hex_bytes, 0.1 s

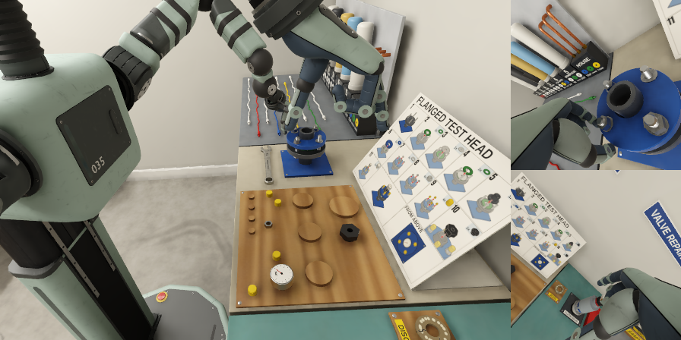R 80 146 279, -1 100 0, 99 1 -12, 61, tips 13 -11 103, 13 89 104, 5 37 62, -9 34 56. L 87 457 848, 1 100 0, -70 0 -72, 18, tips 12 -19 104, 13 -61 105, 6 -37 62, -8 -33 55. Base. Camera 573, -4 59 81, 100 6 0

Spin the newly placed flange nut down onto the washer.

8008008008008008003F88008008008008008008008008008008008008537D180E800800800C8E800800800800800800800800800800800800800800800
